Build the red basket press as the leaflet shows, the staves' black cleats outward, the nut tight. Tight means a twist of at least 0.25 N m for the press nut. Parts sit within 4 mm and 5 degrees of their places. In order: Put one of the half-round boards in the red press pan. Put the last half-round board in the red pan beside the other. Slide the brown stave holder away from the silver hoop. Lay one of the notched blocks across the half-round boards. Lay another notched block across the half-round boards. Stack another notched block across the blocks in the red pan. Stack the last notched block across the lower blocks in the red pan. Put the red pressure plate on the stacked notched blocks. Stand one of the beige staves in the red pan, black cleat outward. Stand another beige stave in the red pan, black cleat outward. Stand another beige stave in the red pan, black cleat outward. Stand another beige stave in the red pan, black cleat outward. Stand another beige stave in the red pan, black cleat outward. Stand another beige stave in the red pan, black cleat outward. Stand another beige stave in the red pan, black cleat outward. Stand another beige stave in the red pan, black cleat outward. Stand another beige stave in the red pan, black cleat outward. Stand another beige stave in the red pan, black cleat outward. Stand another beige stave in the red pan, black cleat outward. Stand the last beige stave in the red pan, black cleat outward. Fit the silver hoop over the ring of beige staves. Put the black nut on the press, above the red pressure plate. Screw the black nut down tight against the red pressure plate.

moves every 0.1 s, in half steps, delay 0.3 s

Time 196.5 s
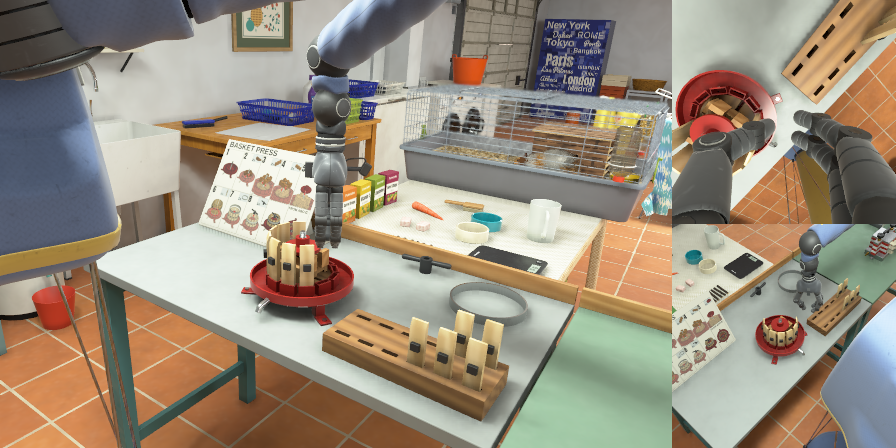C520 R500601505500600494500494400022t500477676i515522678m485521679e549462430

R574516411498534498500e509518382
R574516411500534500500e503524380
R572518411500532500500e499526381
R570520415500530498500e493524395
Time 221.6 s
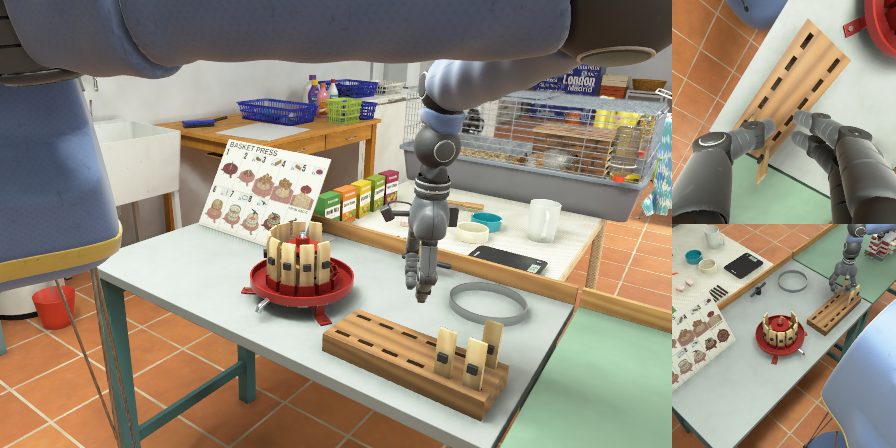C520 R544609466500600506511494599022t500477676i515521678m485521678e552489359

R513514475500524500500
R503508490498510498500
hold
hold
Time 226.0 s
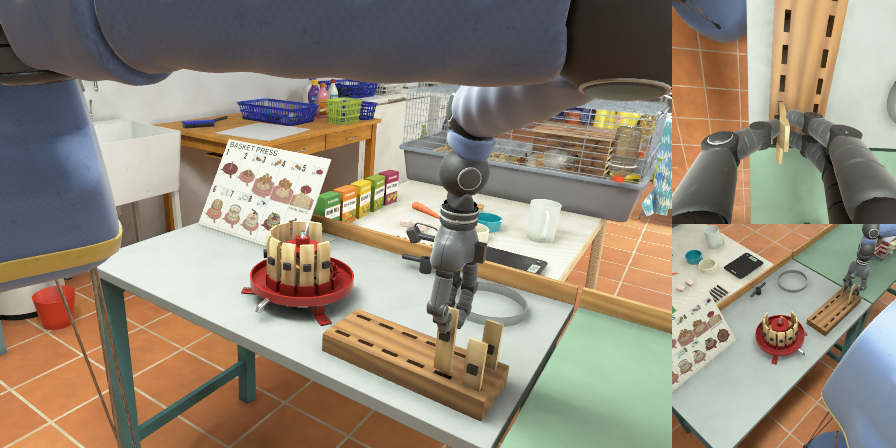C520 R552612451503600505555494584004t500486676i515512678m485512677e547493345

R449468603500418502500e527476602
R444472609500414500500e524472609
R442474610500412500500e522476613
R440476610500412500500e518482615
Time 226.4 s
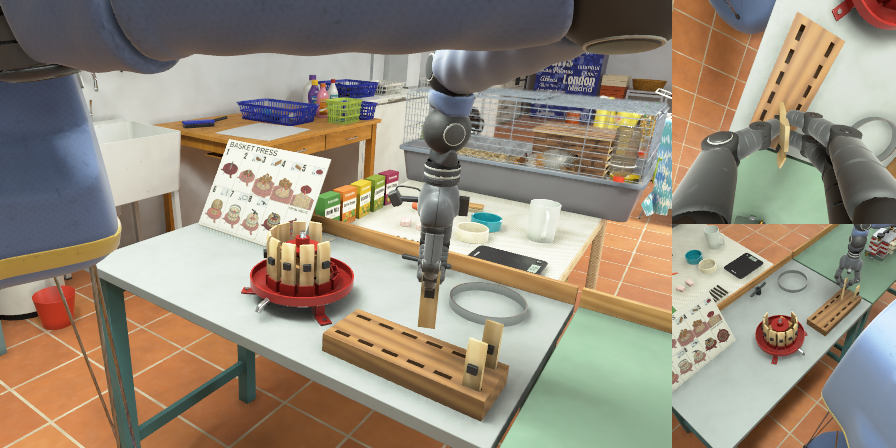C520 R544600467500600505515495599004t500486676i515512678m485512677e551486356

R442472610502412500500e509476620
R440476608500412502500e505476619
R442476608500412502500e499476621
R442476610502412500500e490474626
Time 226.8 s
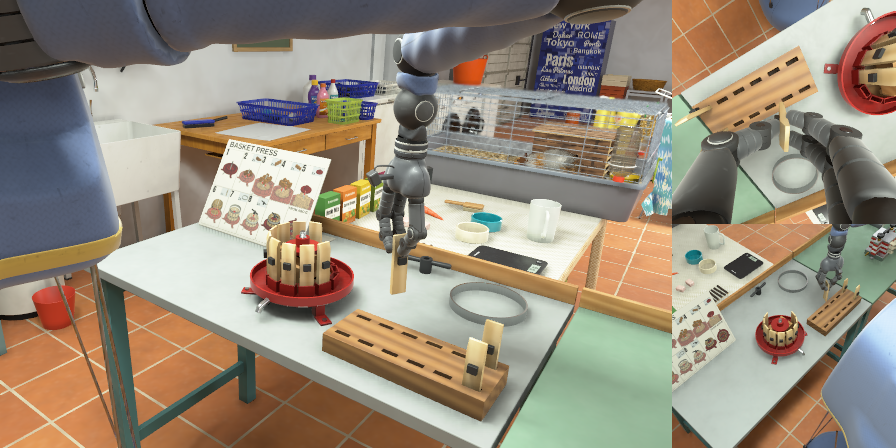C520 R532595490498600504452495588004t500486676i515512678m485512677e555480382

R442476610502412500500e484474625
R442474608502412500500e479474620
R440474608502412500500e471472624
R442476608500412500500e465474623
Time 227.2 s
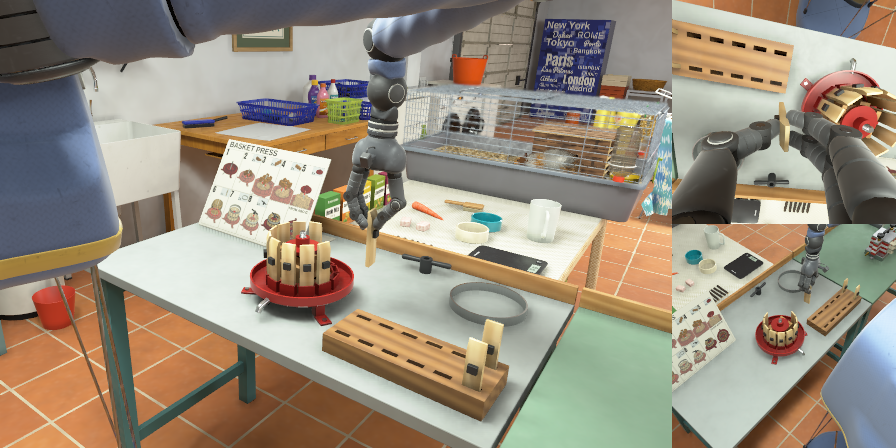C520 R520591513495600502409495541004t500486676i515512678m485512677e555474409

R442476608500412500500e456472624
R447490597502422500500e456480608
R455508584502432500500e460492594
R467542559502452500500e472518573
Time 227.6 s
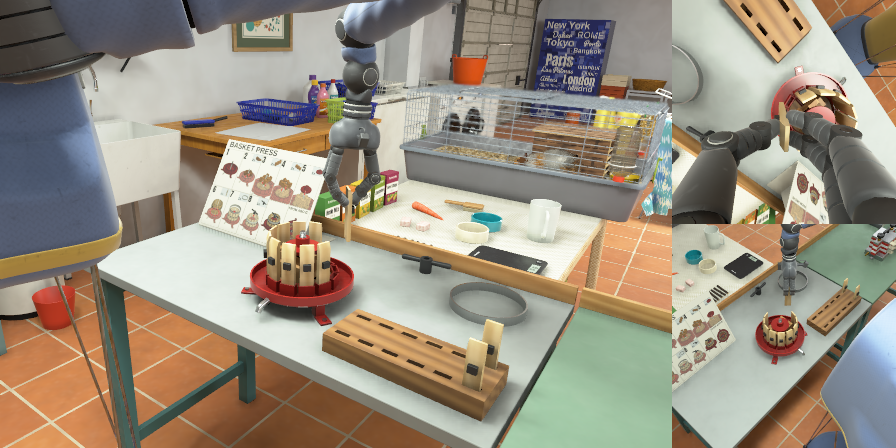C520 R508586536495600498403495477004t500486676i515512678m485512677e548467437

R480570532502472500500
R491580511502488500500
R496574502
R496548500
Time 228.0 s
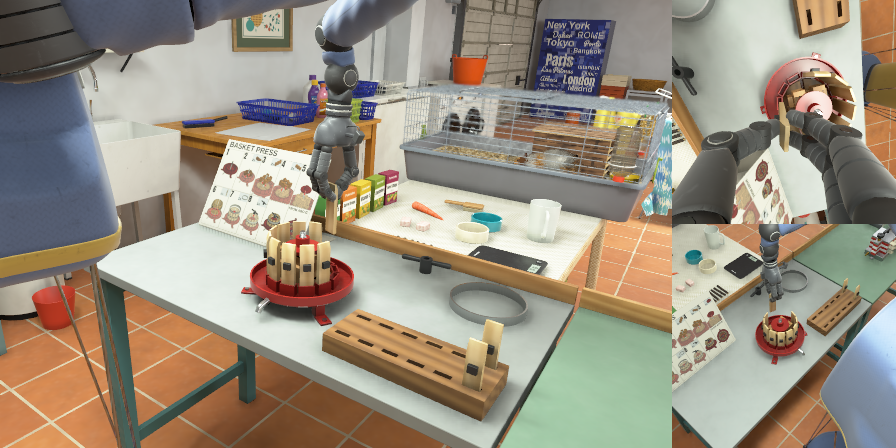C520 R499592551496600496422494438004t500486676i515512678m485512677e539465458

R496522500
R496506502
hold
hold
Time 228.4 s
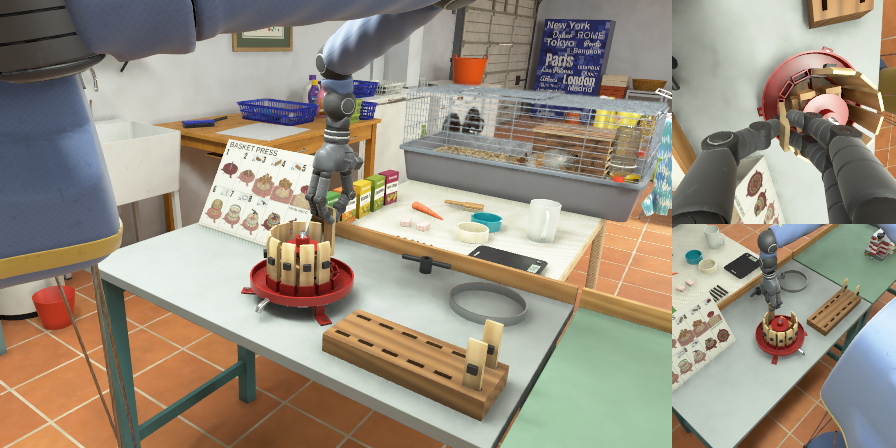C520 R499605552496600497424494436004t500486676i515512678m485512677e539474462

hold
hold
hold
hold
R496500498
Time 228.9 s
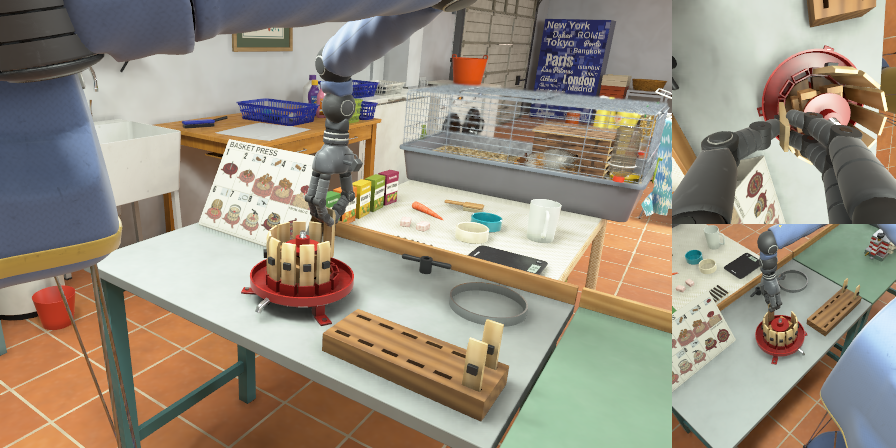C520 R499606552496600497424495436004t500486676i515512678m485512677e539475463

R496504496
R498510498500502500500
R498516500
R498524500
R496524500
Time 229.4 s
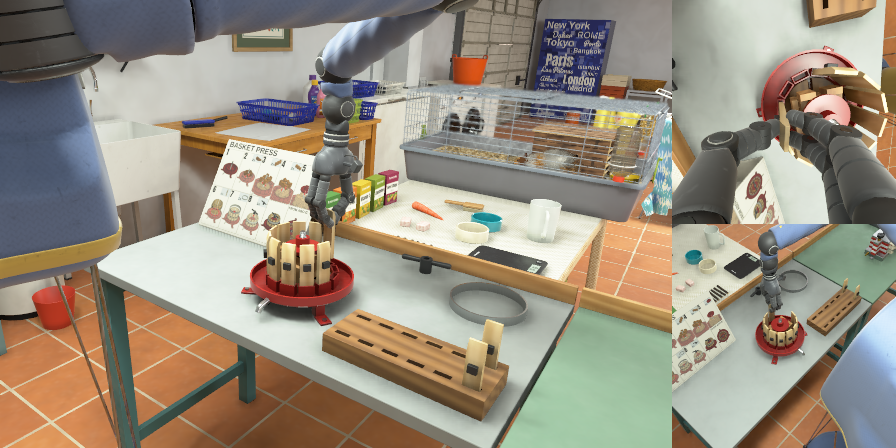C520 R499607552496600497423495436004t500486676i515512678m485512677e540476462

R496514502
hold
hold
hold
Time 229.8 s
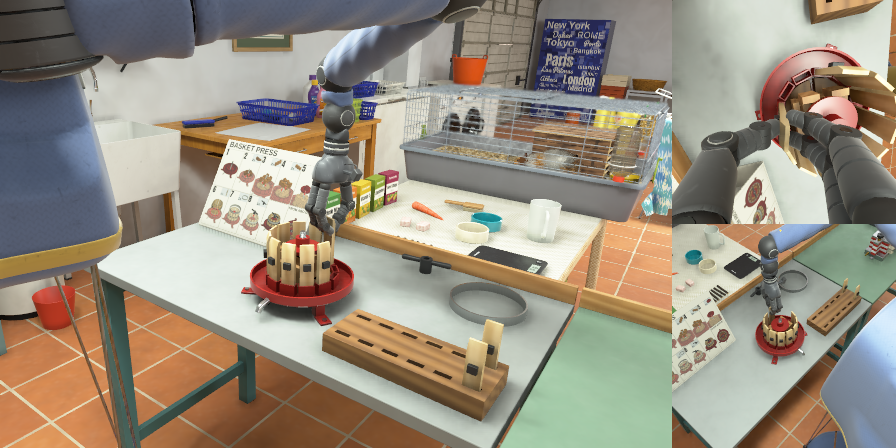C520 R499612552495600497423495437004t500486676i515512678m485512677e540479463

R498508500
R498520500
R498524500e497516510
R498516500
R498508500
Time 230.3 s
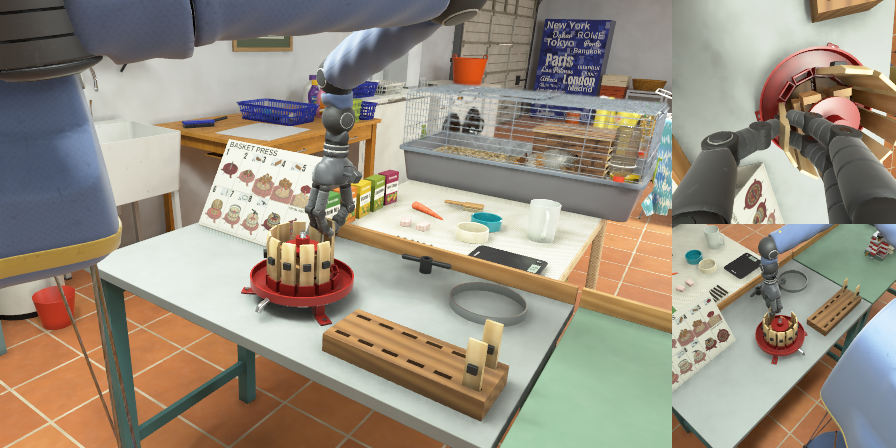C520 R499613552495600497423495437004t500486676i515512678m485512677e540480463

hold
hold
hold
R498496502t500514494i500488495m500490496
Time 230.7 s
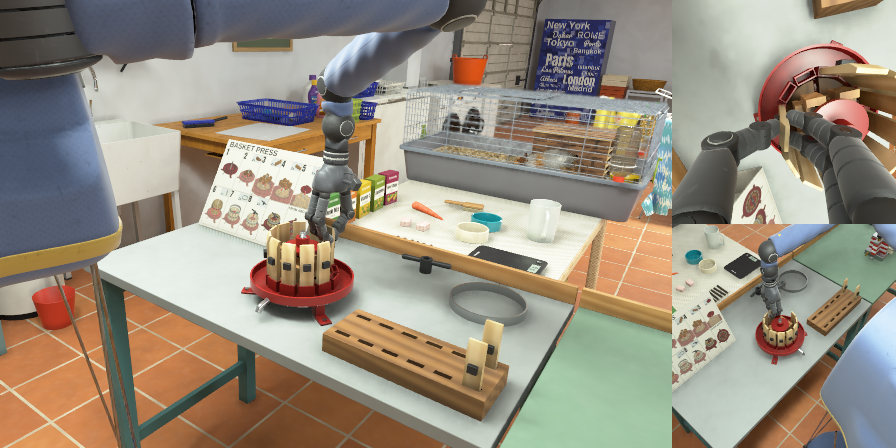C520 R499617552495600497423495437004t500486676i515512678m485512677e540482464

R498492502t500501500i500499500m500499500
R498486502t500499500i500501500m500501500
R498478500t500497500i500503500m500503500
R498454500t500497499i500504499m500504499
R502430496498504500500t500494500i500508500m500507500
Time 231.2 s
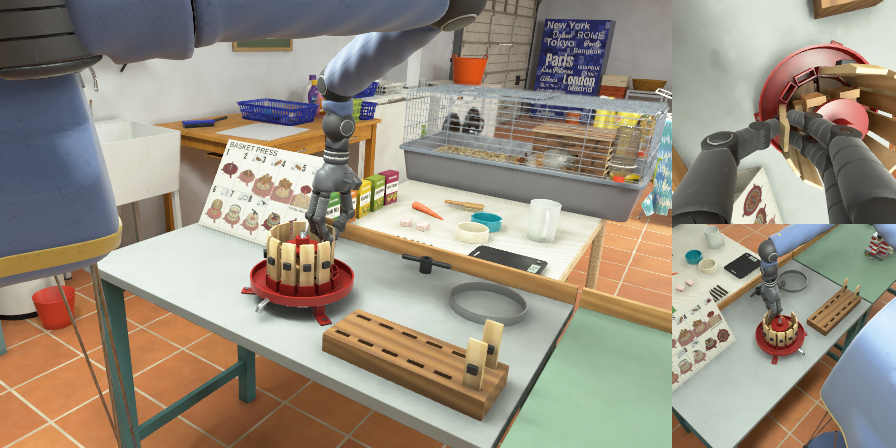C520 R499616552495600497423495437006t500484677i515513678m485513678e540482464

R512420481498518500500i500507500
R526428463500534500500e520462442
R547456437500554500500
R563484416500572500500
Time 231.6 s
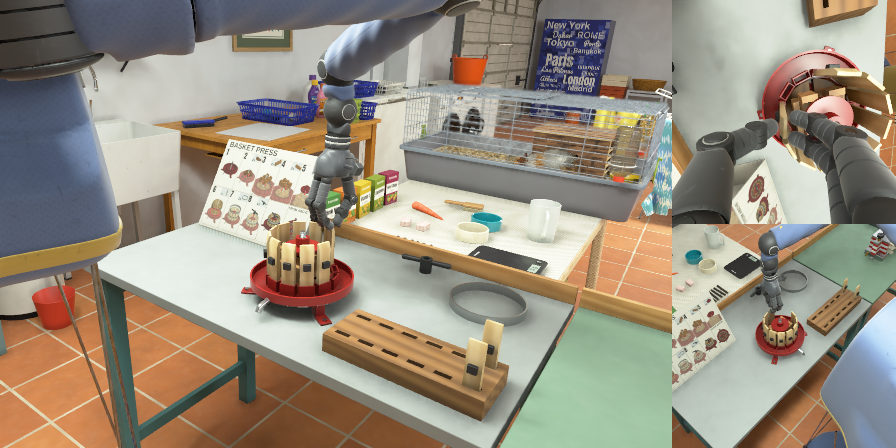C520 R500605551495600497421494439016t500480676i515518678m485518677e540477462

R573506405498582500500
R577514402498586500500e541534378
R577514400498588500500e533530377
R575514400498586500500e528530372
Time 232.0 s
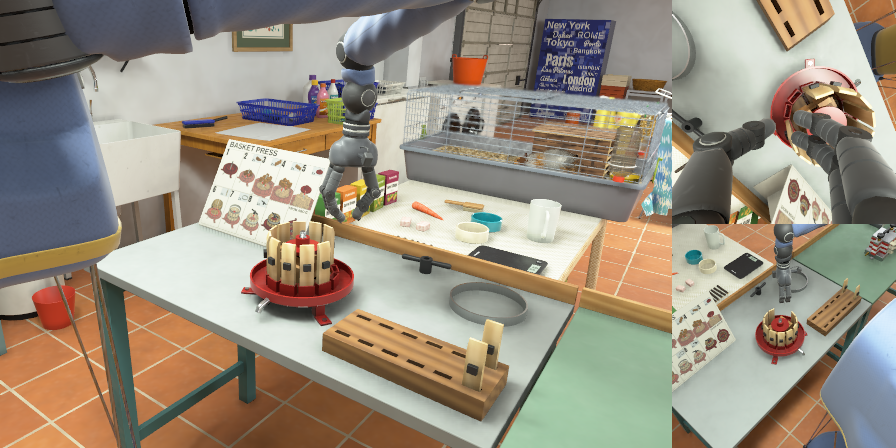C520 R512598537495600500403495478022t500477677i515521678m485521678e547473444

R573514401500586500500e519532377
R575514402500588500500e513530377
R575514400498588500500e507526380
R577514398498588498500
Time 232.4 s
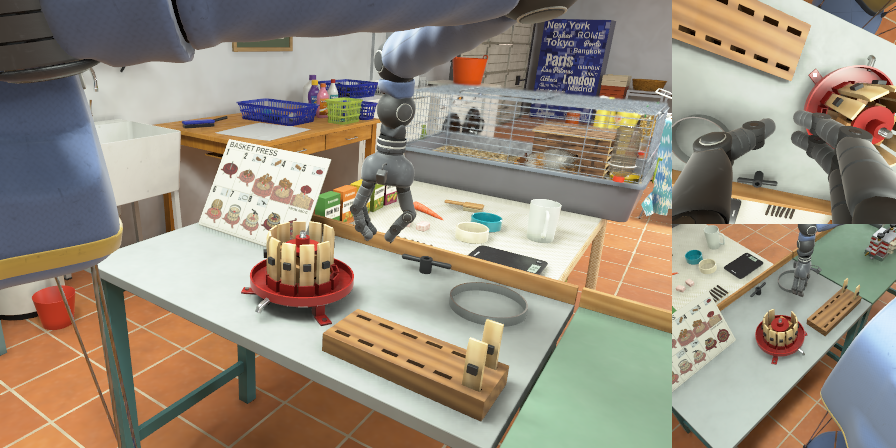C520 R529602516495600502409494540022t500477677i515521678m485521678e555479417

R577514400498588498500
R575512402500588500500e492526388
R575512402500588500500e487520400
R575514402498588498500
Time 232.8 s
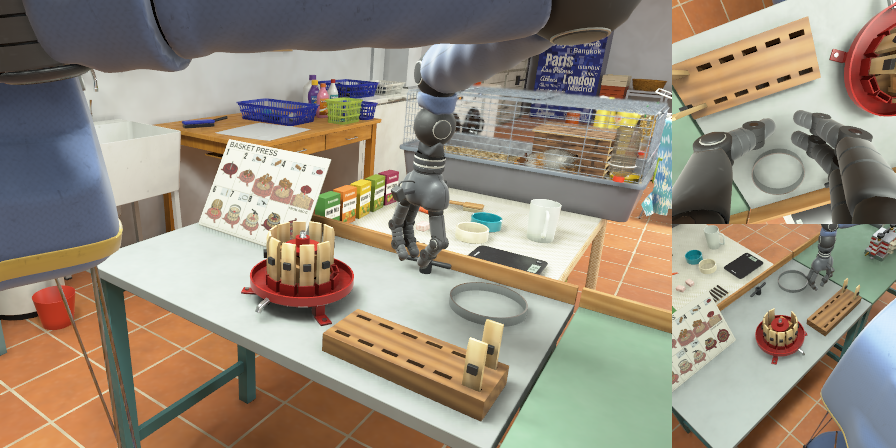C520 R546605494497600505452494588022t500477677i515521678m485521678e557485391

R573518401498586498500
R570514409498580498500
R556520426500566498500e484514444
R538522448500548500500e488514462
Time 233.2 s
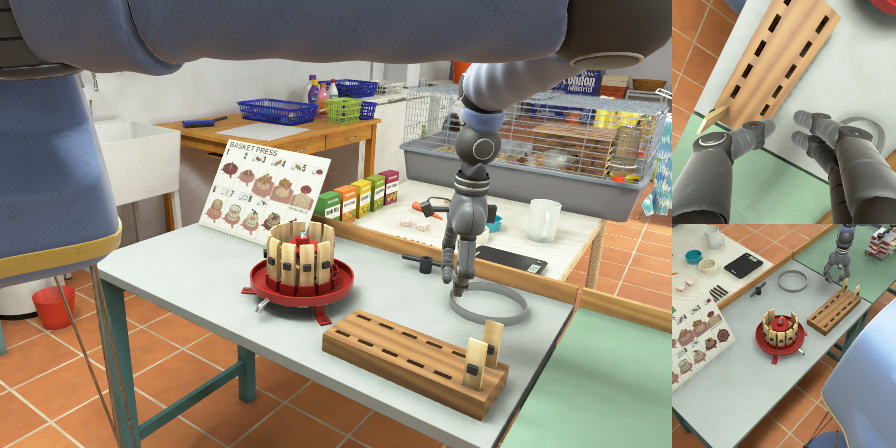C520 R563609474500600506515494599022t500477677i515521678m485521678e554490369

R521516470500528498500
R505510489498510498500
R500498500
hold
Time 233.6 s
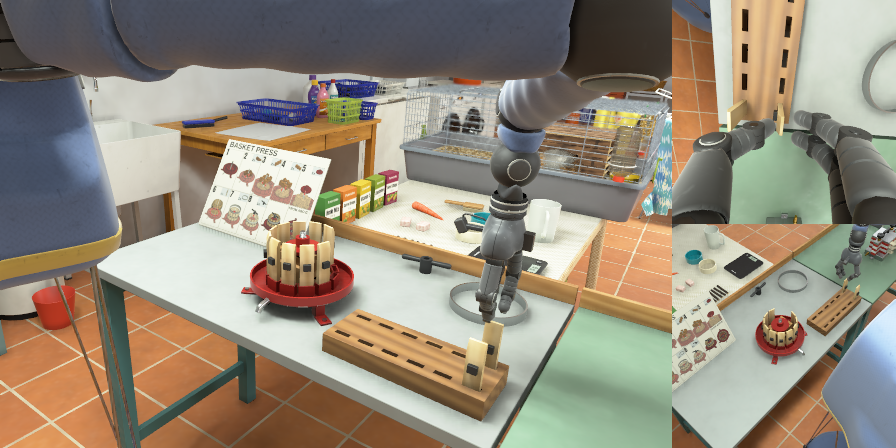C520 R575614459502600505556494583022t500477677i515521678m485521678e551493355

R496498500500500500500
hold
hold
hold
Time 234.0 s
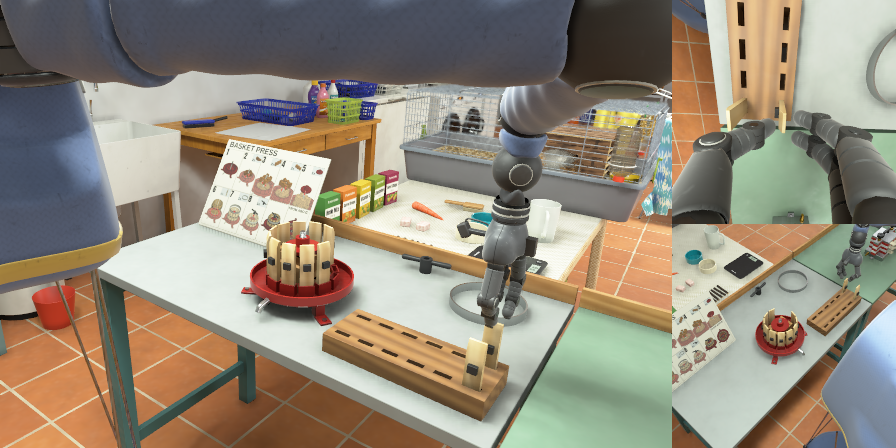C520 R575615459503600505557494582022t500477677i515521678m485521678e551494354

R498506500e502498502
R498516500500502500500
R498522500
R498526500
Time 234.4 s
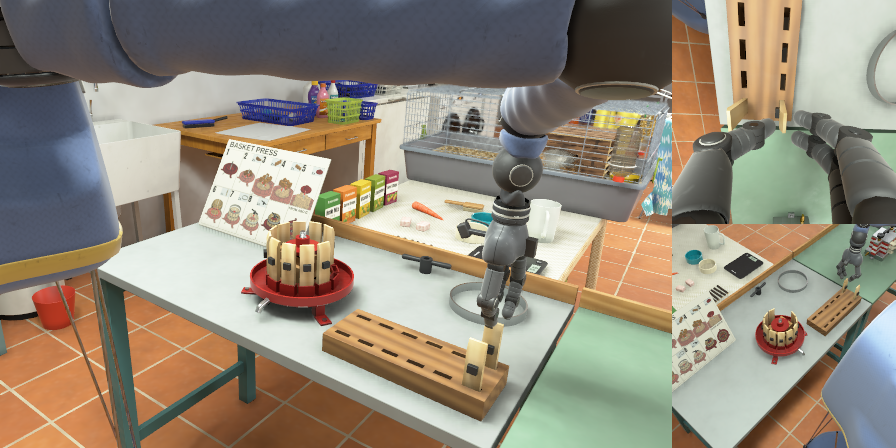C520 R575615458503600505557494582022t500477677i515521678m485521678e551494354

R498524500
R496526500
R496522500
R496516500
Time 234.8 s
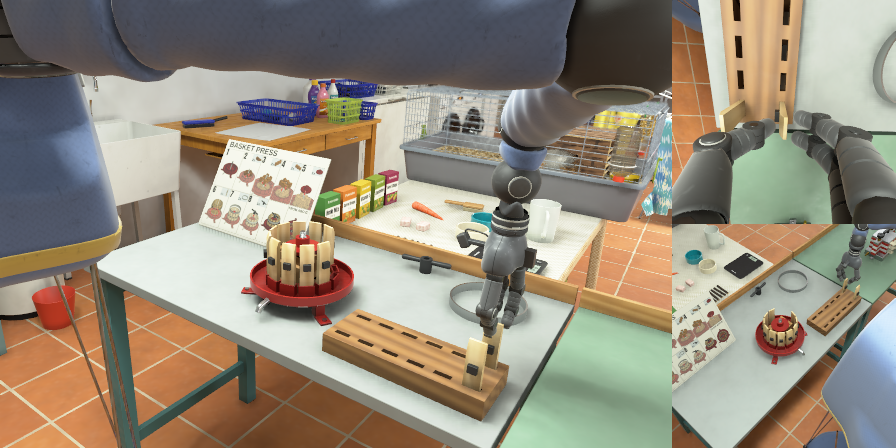C520 R576620458503600505558495581022t500477677i515521678m485521678e551495355

R496508502
hold
hold
R498496500
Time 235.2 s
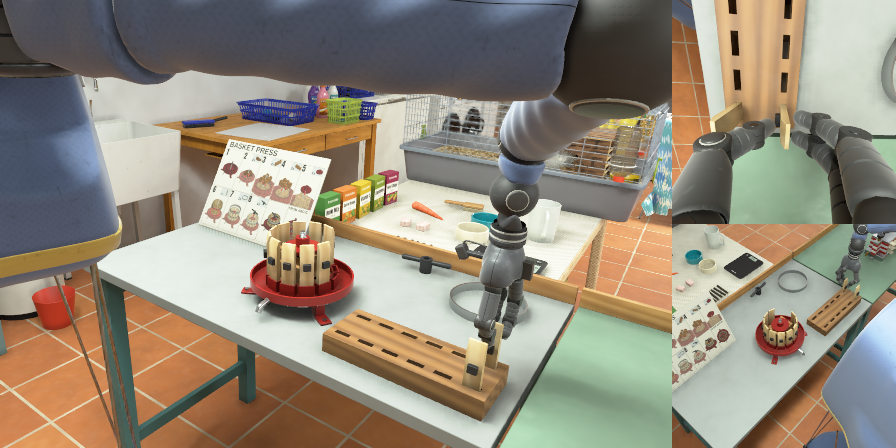C520 R575625458502600505558495581022t500477677i515521678m485521678e551498356

Rt500504500i500496500m500497500
Rt500505500i500495500m500496500
Rt500505500
Rt500505500i500495500m500496500
Rt500505500i500495500m500496500
Rt500505500i500495500m500496500
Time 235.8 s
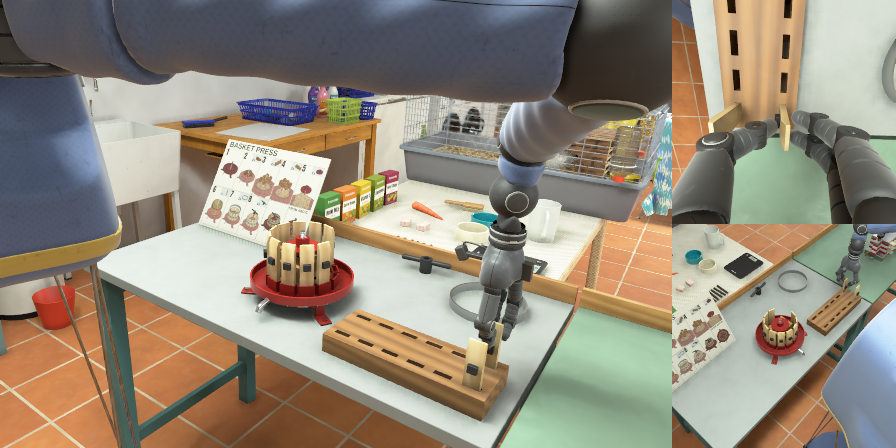C520 R575625458503600505558495581015t500481677i515518678m485518678e551498356

Rt500502500i500495500m500496500
Rt500505498i500496499m500497499
Rt500516492i500488494m500489495
Rt500526486i500481490m500482491
Rt500528485i500479490m500480491
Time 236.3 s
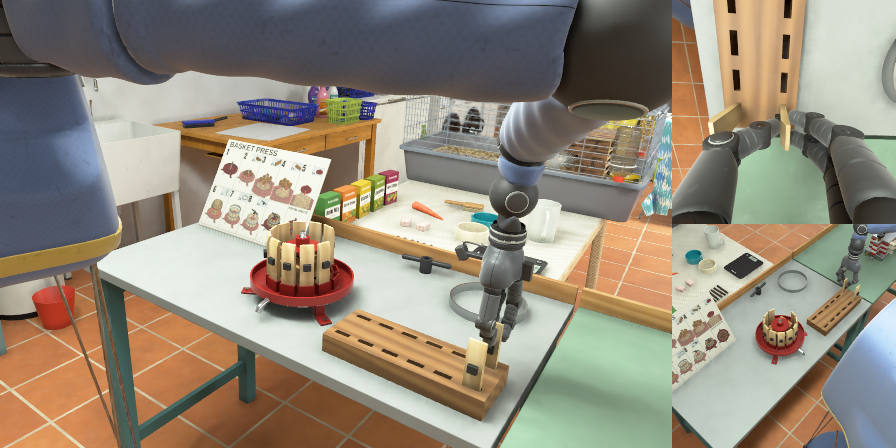C520 R575625458503600505558495581007t500485677i515514679m485515678e551498356

R498492500m500480491
R498486500
R496468502t500526486
R496448502
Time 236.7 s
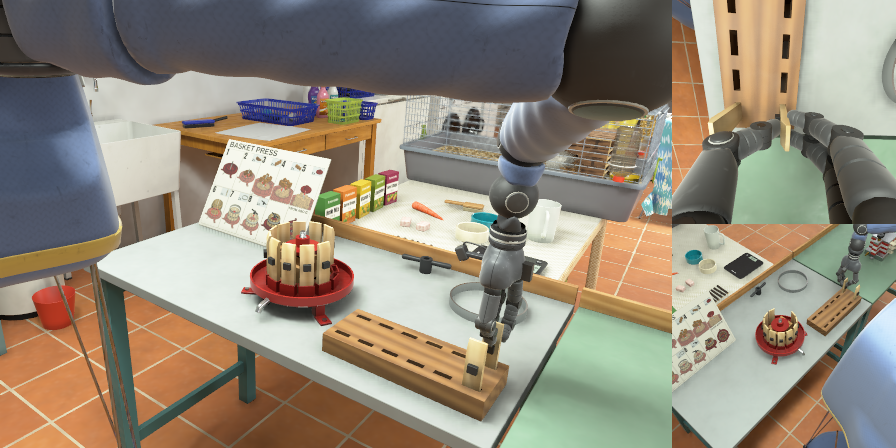C520 R576626458503600505558495581004t500487676i515513677m485514677e551498356

R491424507500496500500
R486408515500488500500e498458500
R470414535500472500500e504456519
R454432555498458502500e512466541
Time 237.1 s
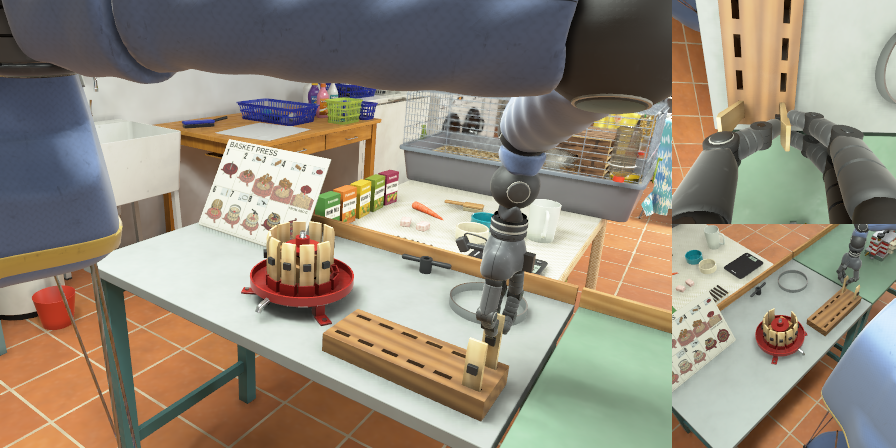C520 R575620458503600505558494581004t500487676i515513678m485513677e551496355

R437452576498444502500e517474562
R428470585498434500500e518484574
R422474590500428500500e516480578
R420474592500426502500e515480586
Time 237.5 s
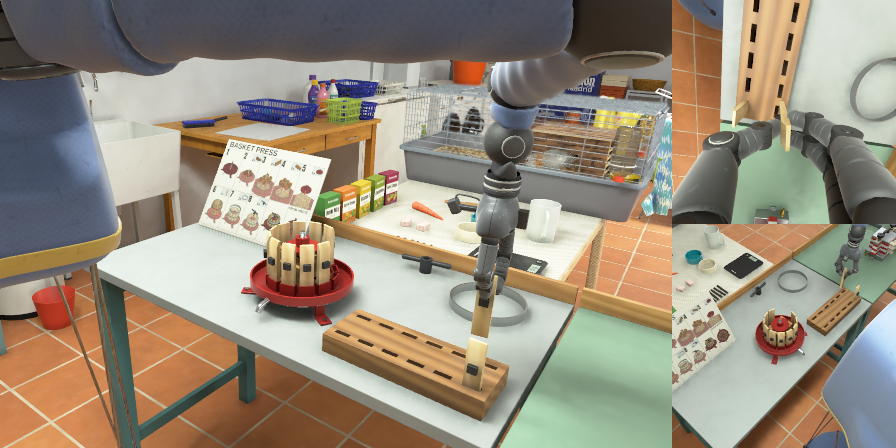C520 R570603465502600506542494591004t500487676i515513678m485513677e551488358

R422474592500428502500e512478590
R421474594500428500500
R419476594500426500500
R422476592500426502500e504480597
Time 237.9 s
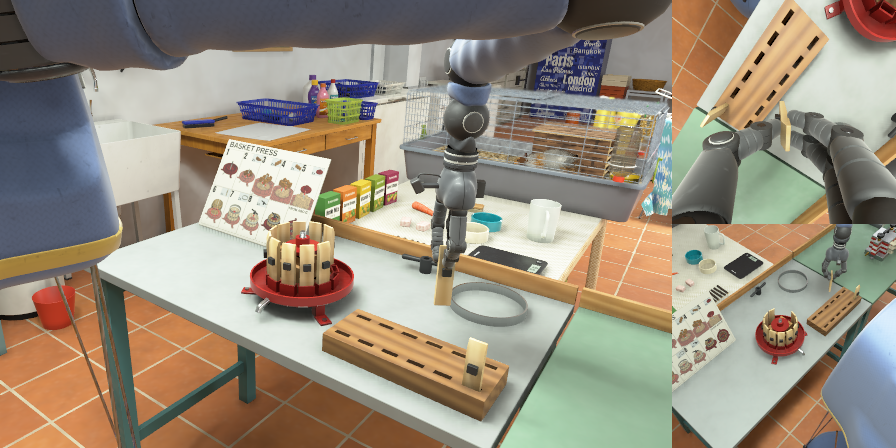C520 R554598483499600505492495600004t500487676i515513678m485513677e555483375

R419474594502426502500e492448610
R419474594502426500500e486438611
R422474592500428500500e482454613
R422474592500428500500e480470608
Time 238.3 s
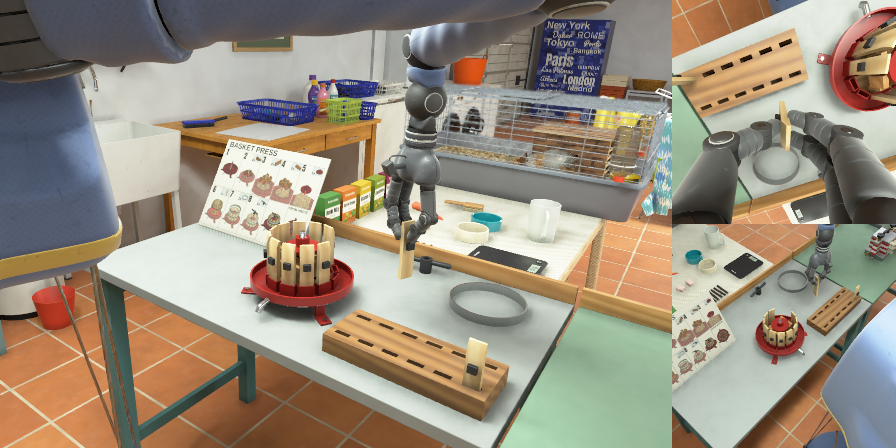C520 R538593502497600504442495581004t500487676i515513678m485513677e556478397

R422476592502428500500e474474608
R422478590502428500500e470476605
R431490579500436502500e469486597
R438508570500444502500e472502590
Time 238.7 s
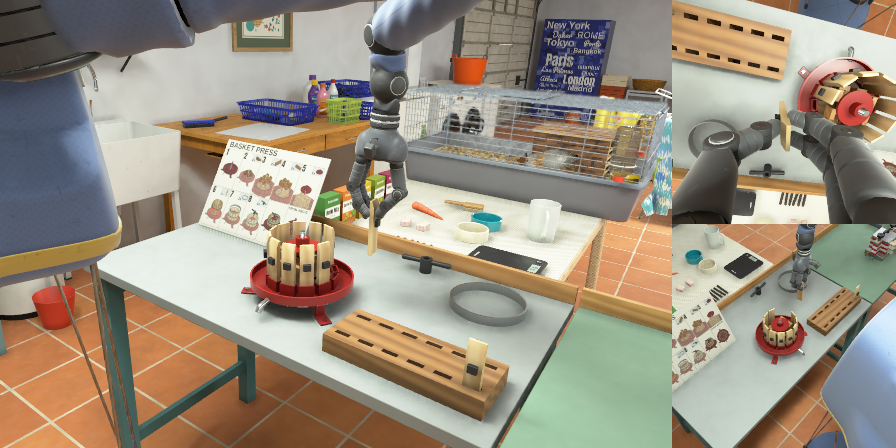C520 R521588522495600501408495540004t500487676i515513678m485513677e552467422

R457542548502462500500e483524567
R475570527502478500500
R489578509502490500500
R496570502
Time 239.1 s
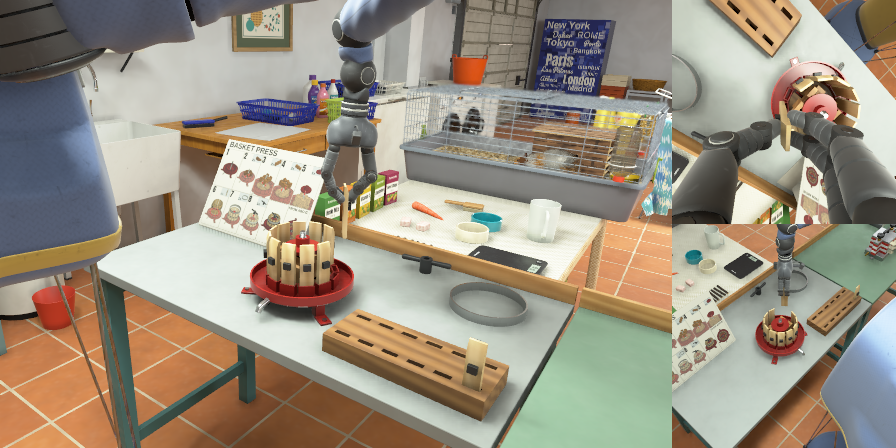C520 R506587539495600499400494493004t500487676i515513678m485513677e545463444

R498544500
R496522500
hold
hold
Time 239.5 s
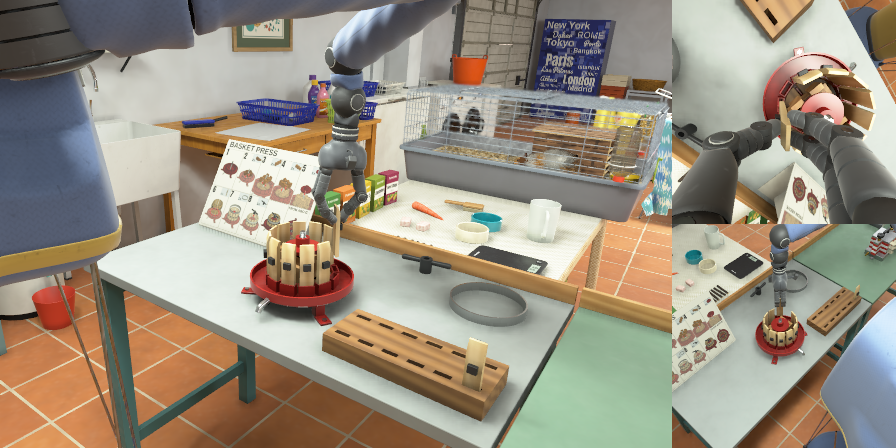C520 R503602543494600499402494482004t500487676i515513678m485513677e544472451

hold
hold
hold
hold
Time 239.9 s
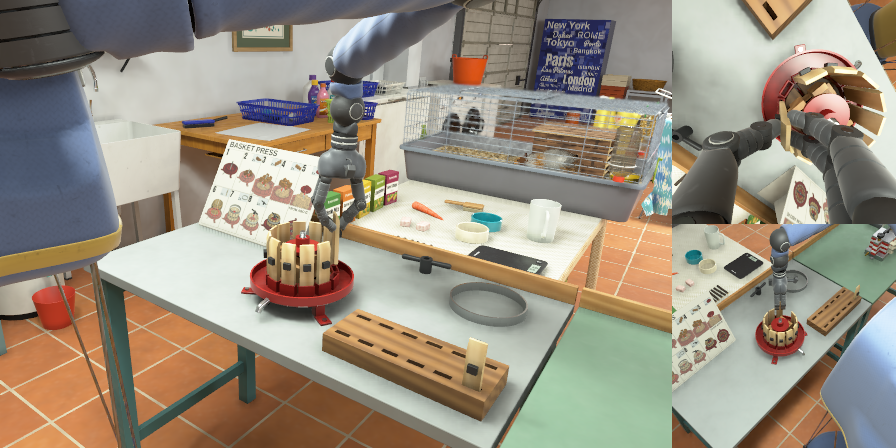C520 R503605543495600499402495482004t500487676i515513678m485513677e545474452

hold
R498500502500504500500
R500504502500506500500
R500512502
R498520500
R496526500e499516508
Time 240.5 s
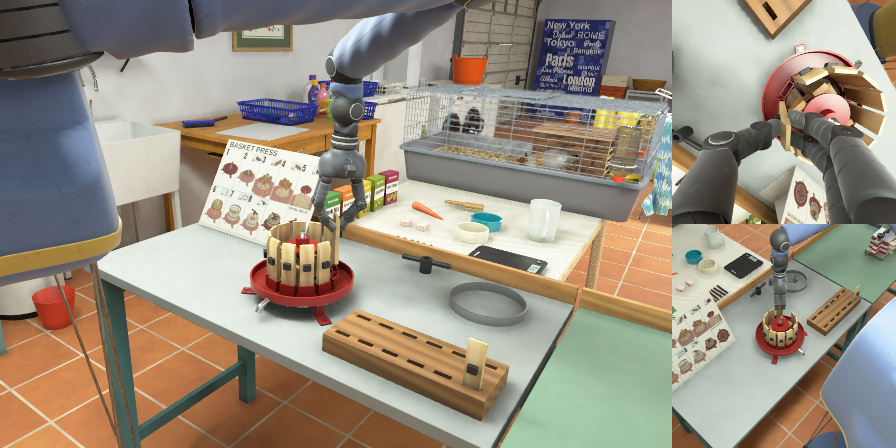C520 R503606543494600500402494483004t500487676i515513678m485513677e545474451

R496524500
R496512502
R496502500
hold
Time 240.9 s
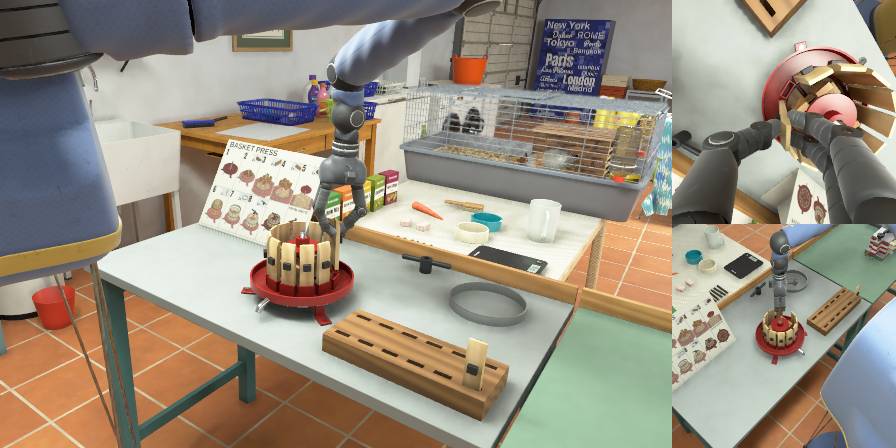C520 R504610543494600499401494485004t500487676i515513678m485513677e545477452

hold
R498510500
R498520500
R498522500
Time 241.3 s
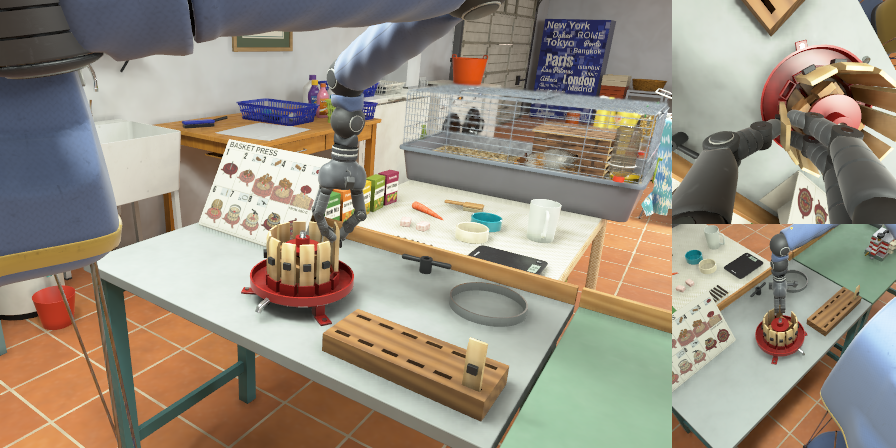C520 R503612543494600500401494485004t500487676i515513678m485513677e545478453

R498518502
hold
hold
hold
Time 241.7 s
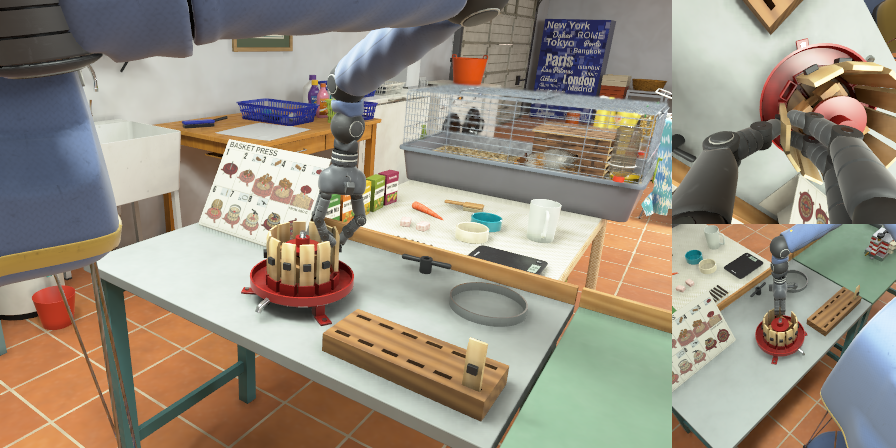C520 R503616543494600500401494485004t500487676i515513678m485513677e545481453

R496498500
R498498500t500520491i500484493m500485494
R500496500t500507497i500494498m500495498
R500492500t500499500i500501500m500501500
R498488502t500498500i500502500m500502500
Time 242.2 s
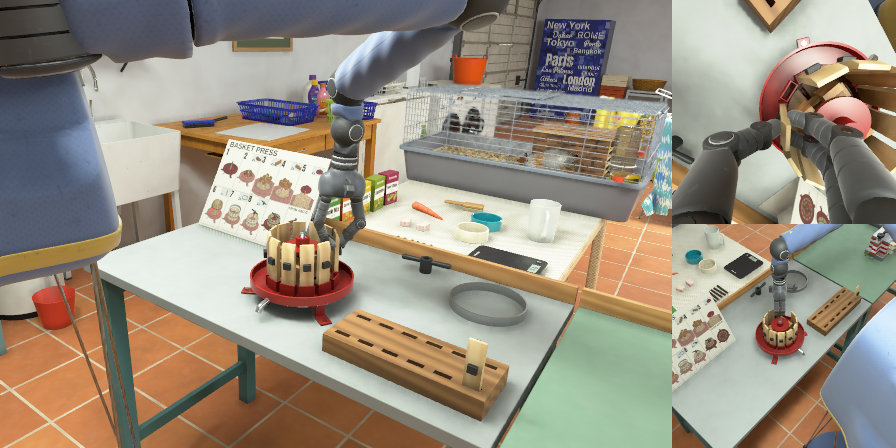C520 R503617543494600500401494485004t500487676i515513678m485513677e545482453

R498478502t500497500i500503500m500503500
R498454500t500497500i500504500m500504500
R500430496t500493500i500507500m500506500e500456484
R506422481500496500500t500494500i500505500m500504500e503444468
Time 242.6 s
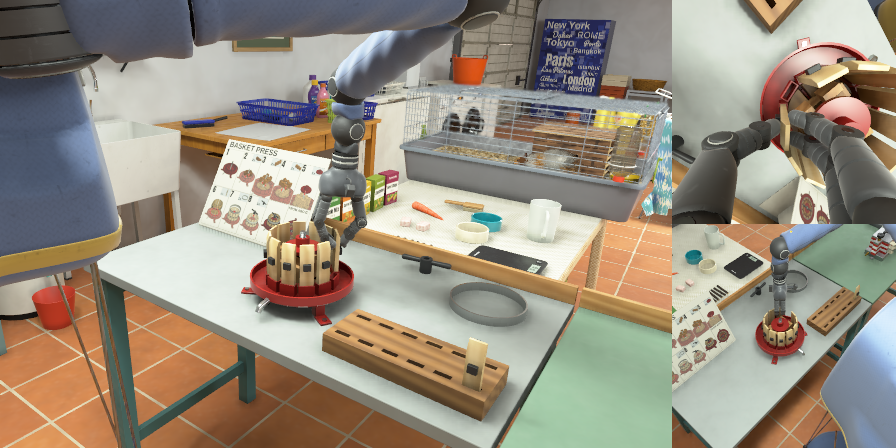C520 R504616543494600500401494485008t500485676i515514678m485515678e545481453

R518426464500490500500e509448451
R535452435498486500500e517464431
R548484413498482500500i500501500e523484416
R557504398498476502500e527496402
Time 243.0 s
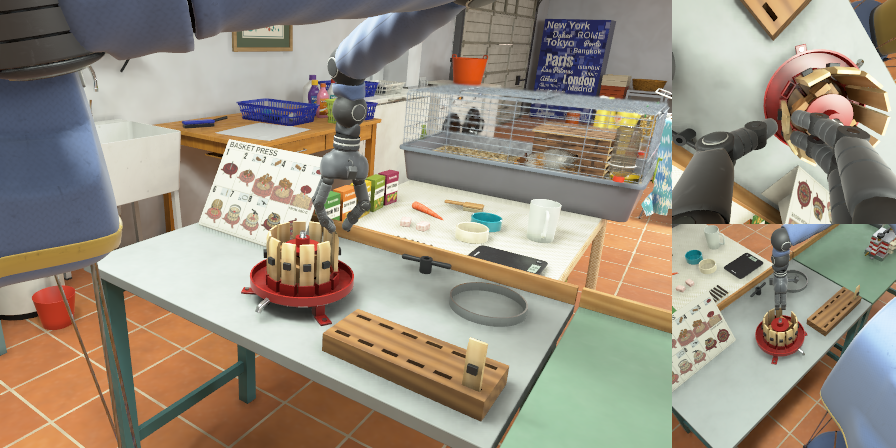C520 R505604541495600500401495484019t500479676i515520678m485520678e545472449

R560512394498474502500m500501500e525500398
R560514392498476500500e521500398
R558512394500476500500e515500399
R560514392498476500500
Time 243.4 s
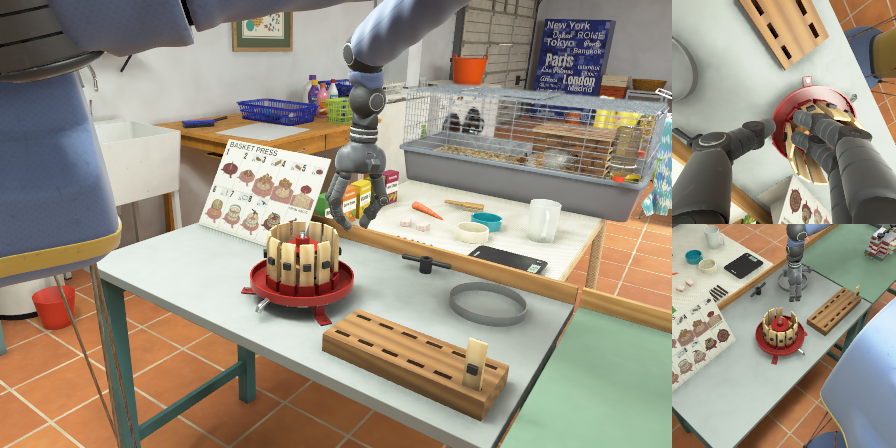C520 R515599524495600499405495471022t500477676i515521678m485521678e550467431

R560514390498476500500
R560514390498476498500e505506394
R560514392500474498500e499502397
R560514392498474500500e495502399
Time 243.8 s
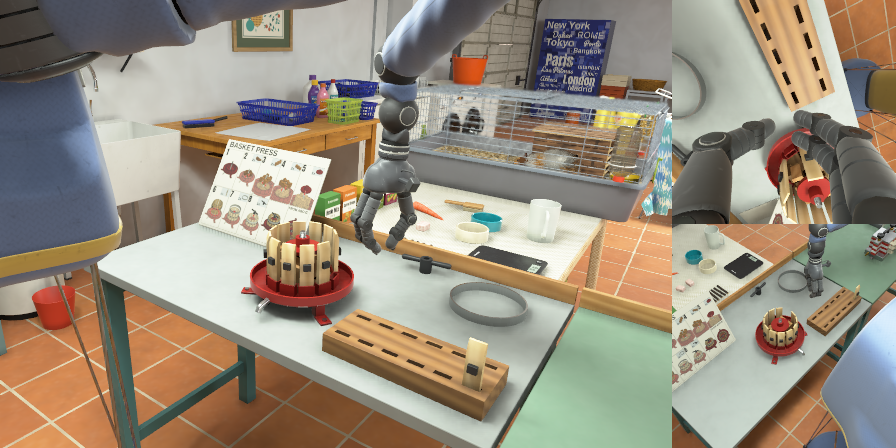C520 R528602502494600498411494454022t500477676i515522678m485522678e554466409

R560512392498476500500e493512399
R560512394498476500500e489508398
R560514392498476498500e487516400
R558516396498476498500e486554390
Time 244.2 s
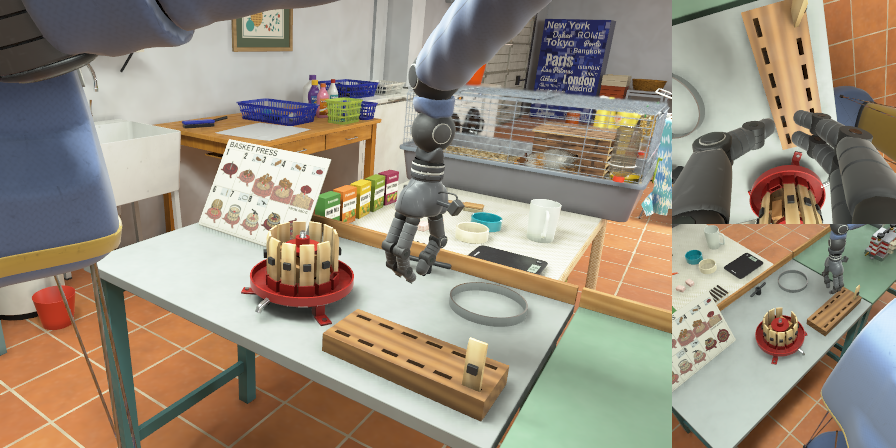C520 R542606478495600497422495438022t500477676i515522678m485522678e554467386

R553516401498478500500e484570388
R543524416498482500500e485556418
R533522441498486498500e489528453
R515516471e496514483
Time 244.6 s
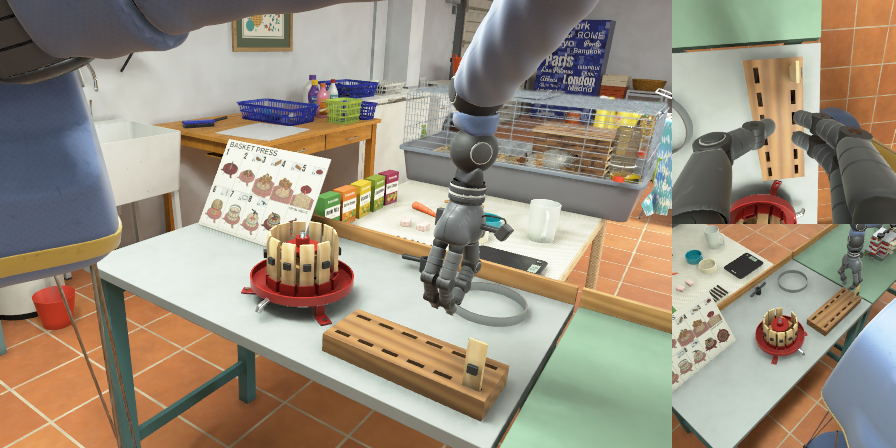C520 R556609456496600496434495425022t500477676i515522678m485522678e551472363

R503508490e499508494
R498502500500500500500e500504500
Re500504500
hold
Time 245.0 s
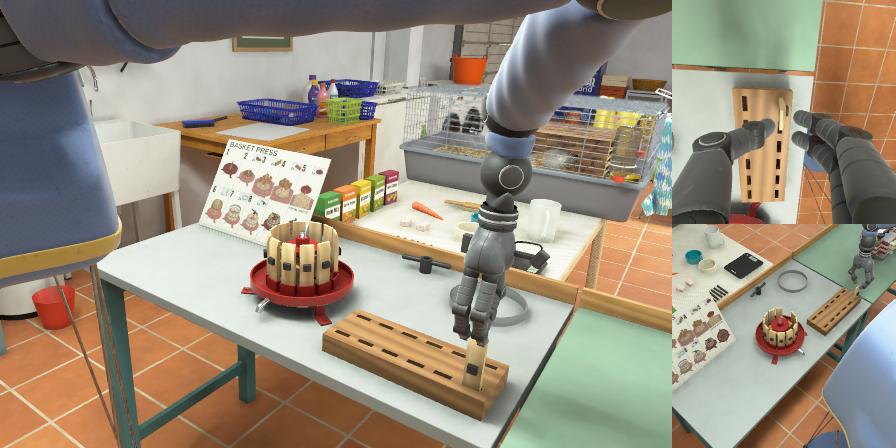C520 R564614442497600495442494419022t500477676i515522678m485522678e548480351

hold
hold
hold
hold
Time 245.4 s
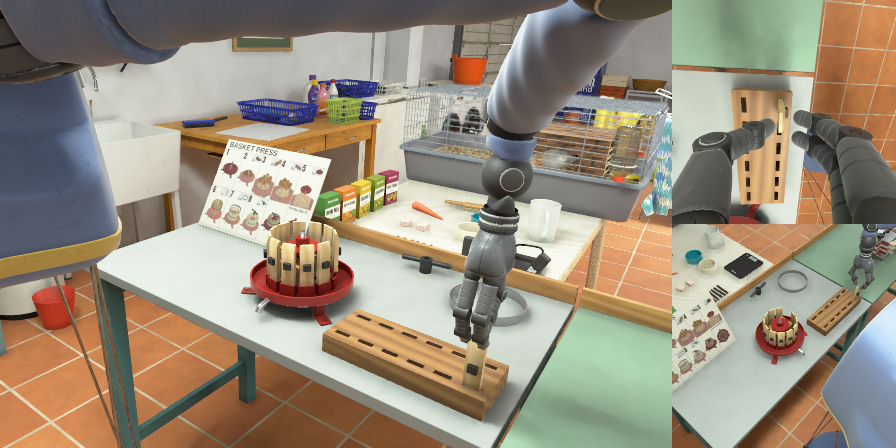C520 R564615442497600495442494419022t500477676i515522678m485522678e548480350

R498506502
R498516504
R498522502
R498520502e504528502
R498522500e502538496
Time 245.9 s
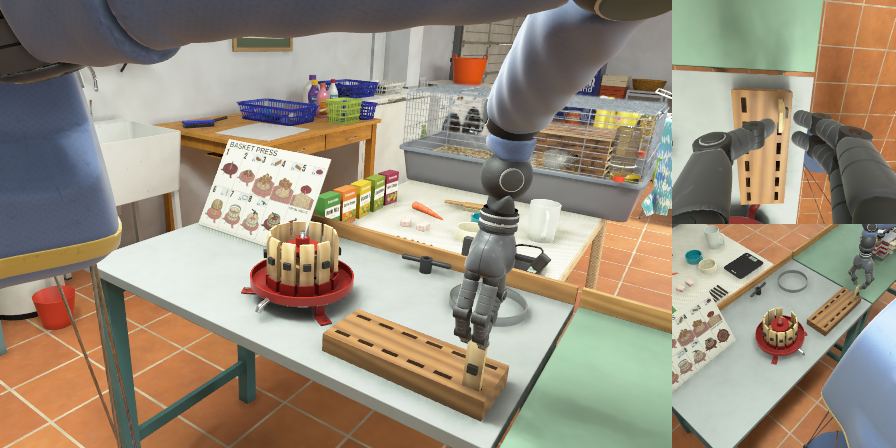C520 R564615442497600495442494419022t500477676i515522678m485522678e548480351

R498524500500498498500e502534498
R498524500
R498518502
R496508500
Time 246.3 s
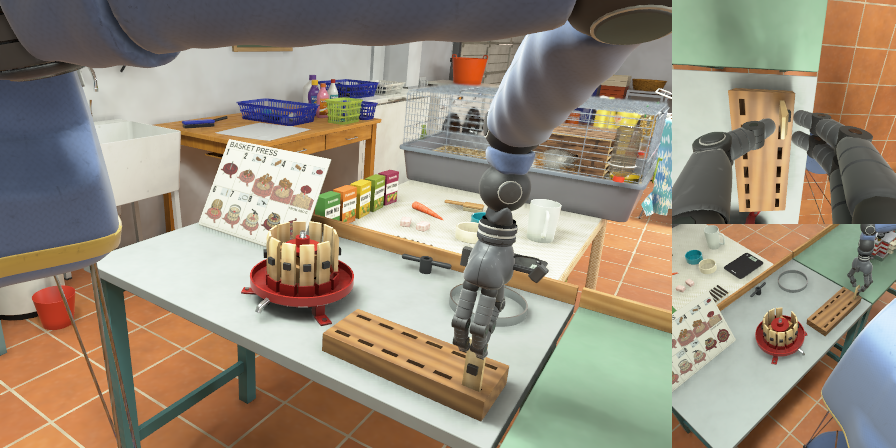C520 R564621442497600495442494419022t500477676i515522678m485522678e549485352

R496500500
hold
hold
Rt500504500i500495500m500496500
